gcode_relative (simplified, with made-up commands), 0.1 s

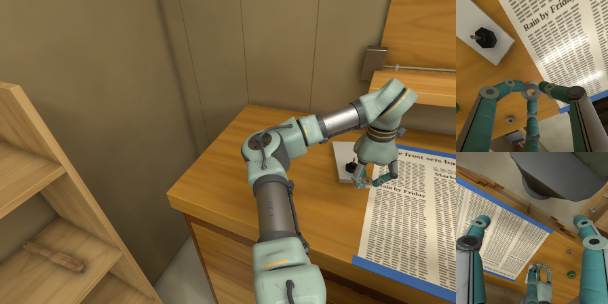R 313 19 282, 0 0 -100, 0 100 0, 142, tips 0 -82 147, 71 41 147, -71 41 147. L 536 189 103, 3 0 -100, 0 -100 0, 28, tips 0 21 146, 20 -11 146, -19 -11 146. Camera -45 220 631, 65 44 -62, 48 -87 -12

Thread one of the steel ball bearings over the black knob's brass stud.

T2 G91 G1 X20.8 Y7.3 Z0.1 A0.1 B-0.4 C0.0 S13.1
